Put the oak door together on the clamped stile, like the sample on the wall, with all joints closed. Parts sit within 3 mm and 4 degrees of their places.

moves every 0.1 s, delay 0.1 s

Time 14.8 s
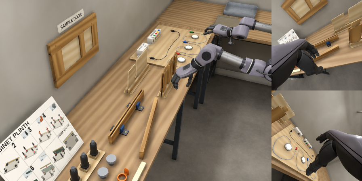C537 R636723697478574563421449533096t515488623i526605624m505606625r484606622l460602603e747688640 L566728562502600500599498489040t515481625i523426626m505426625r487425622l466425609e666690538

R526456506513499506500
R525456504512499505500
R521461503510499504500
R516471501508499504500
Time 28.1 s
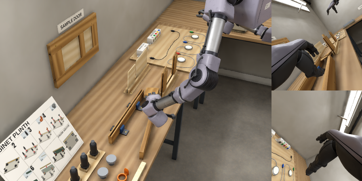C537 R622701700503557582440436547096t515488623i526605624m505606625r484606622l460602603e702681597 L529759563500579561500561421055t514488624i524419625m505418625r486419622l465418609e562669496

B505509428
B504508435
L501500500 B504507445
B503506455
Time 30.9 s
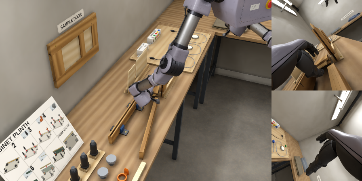C537 R651700698526557578455436562096t515488623i526605624m505606625r484606622l460602603e699681578 L530773610515579559482561423055t515488624i524419625m505418625r486419622l465418609e546682533

L500484507500494500500
L501485507499494500500
L501487506499495501500
L501492504500497501500
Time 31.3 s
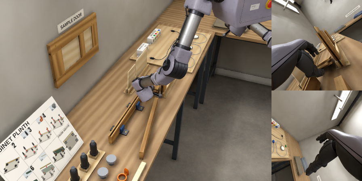C537 R651700698526557578455436562096t515488623i526605624m505606625r484606622l460602603e699681578 L530767612510580559487560421055t515488624i524419625m505418625r486419622l465418609e548679526

Lt500498500
hold
hold
L500497501t500499500i500504500m500503500r500504500l501504500
L500493503i499507500m500507500r501507500l501507500
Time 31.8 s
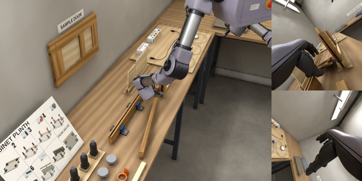C537 R651700698526557578455436562096t515488623i526605624m505606625r484606622l460602603e699681578 L530766613509580560488560421054t515488624i524420625m505419625r486419622l465419609e549679524

L500489505t499500500i499510500m500509500r501510500l502510500
L501486507i499509500m500510500r500505500l501505500
L501483509t500486499i500503500m500500499
L502483510t503467493i499509497m500502498
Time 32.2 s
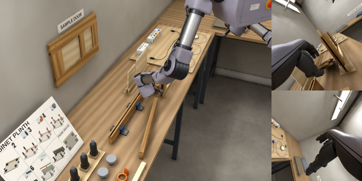C537 R651700698526557578455436562096t515488623i526605624m505606625r484606622l460602603e699681578 L530761615509580559488560421044t515488624i523430625m505429625r487428622l467427609e549677521

L502483512t505452482i499518494m500507497
L502484514t505459480i498520493m500510497
L502486514497500500500t504473485i499517494m500512497r500501500
L504487515494501500500t503484493i498520494m500510499r500504500l501504500
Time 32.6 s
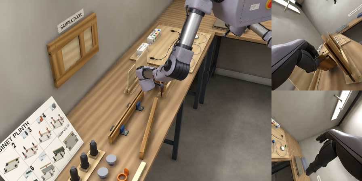C537 R651700698526557578455436562096t515488623i526605624m505606625r484606622l460602603e699681578 L531754620509580559488560421001t516453616i522438622m505435622r487427622l467427609e549677519

L504487518491501501500t502490497i499516496m500508500r501508500l501507500
L503487521489500502500t501495499i499512497m500506500r501510500l502510500
L503489522487499503500t500500501i499507498m500501500r501509500l502508500
L503491522486499503500t500507503i500502500m500498501
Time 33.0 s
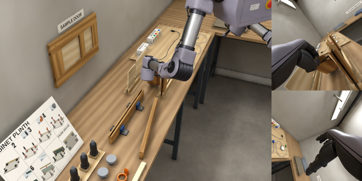C537 R651701697526557578455436562096t515488623i526605624m505606625r484606622l460602603e699681578 L533749627508587548486548414002t516456619i522440624m505438624r488437622l468436609e557680522

L502493519488499502500t500513504i500498501m500495502r500502500
L502495517489499502500t500512503i500496501m500497501
L502498514491500502500t499508502i500495501r500495500l499496500
L502499511493500501500t499508502i501493501m500497500r499492500l498492500
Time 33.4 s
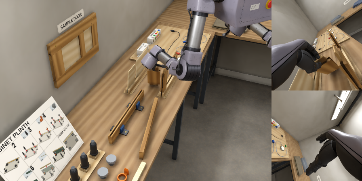C537 R651700698526557578455436562096t515488623i526605624m505606625r484606622l460602603e699681578 L534747635505595531486532406019t516470624i522437625m505435625r488439622l469438609e566686531

L501500506496500501500t499506501r499493500
L500500502
Lt500501500
hold
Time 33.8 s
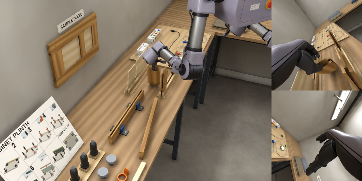C537 R651700698526557578455436562096t515488623i526605624m505606625r484606622l460602603e699681578 L534747636504596528486528405029t515476625i522432626m505432625r487432622l467431609e567687534

Lt500496500i500502500m500502500r500502500l500501500
Lt500493500i499506500m500505500r501506500l501505500
Lt500493500m500505500
Lt500494500i499506500m500505500r501506500l501505500
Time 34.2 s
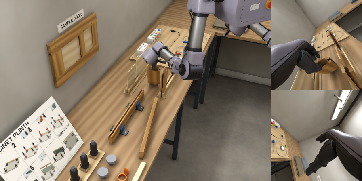C537 R651700698526557578455436562096t515488623i526605624m505606625r484606622l460602603e699681578 L534747636504596528485528405019t515470625i522437626m505436625r488437622l468435609e567687534

Lt500494500i499506500m500505500r501506500l501505500
Lt500494500i499506500m500505500r501506500l501505500
Lt500494500i499507500m500505500r501506500l501505500
Lt500493500i499507500m500505500r501506499l501505500
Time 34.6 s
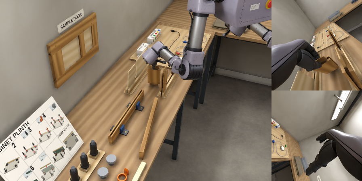C537 R651700698526557578455436562096t515488623i526605624m505606625r484606622l460602603e699681578 L534747636504596528485528405006t515464625i521444626m505442626r488444622l469441609e567687534

L500499500t500497499m500505499r500505499l501505500
L500491500499500500500t500498499i500502499m500506500r500501499l501505500
L500482500498499500500t501486496i499509497m500502499r500501499l501506500
L499477500496497500500t504465484i499518492m500505496r500503499l501506500
